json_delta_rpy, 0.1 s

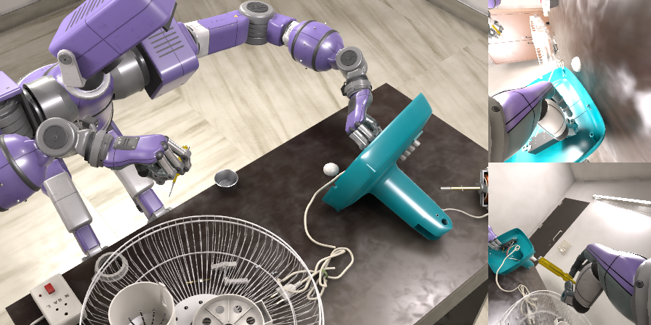R 519 -11 292, 48 39 -78, 52 60 61, 2, tips 19 34 106, 19 57 108, 6 45 63, -10 43 55. L 548 514 53, 86 18 -48, -21 98 0, 8, tips 15 -30 124, 15 -63 125, 6 -44 74, -10 -41 66. Camera 1203 -369 1143, -55 40 -73, 61 79 -3

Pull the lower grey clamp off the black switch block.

{"right": {"grip": 0.01}, "left": {"position": {"x": 1.5, "y": 0.3, "z": -1.1}}}
